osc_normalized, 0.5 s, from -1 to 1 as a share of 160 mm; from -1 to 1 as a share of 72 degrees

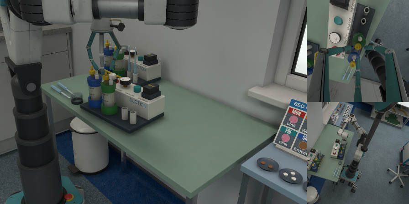R 267 -106 998, -1 0 -100, -100 3 1, 49, tips 0 -32 199, 27 15 200, -26 15 199. Base. Camera -241 -1096 1394, 55 72 -44, 80 -59 3

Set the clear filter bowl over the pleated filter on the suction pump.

[-0.207, 0.687, -0.019, -0.001, -0.003, 0.527, 0.24, 0.000, -0.017, 0.000, 0.013, 0.008, 0.000, -0.016, 0.008, 0.000, 0.000, 0.000, 0.000]
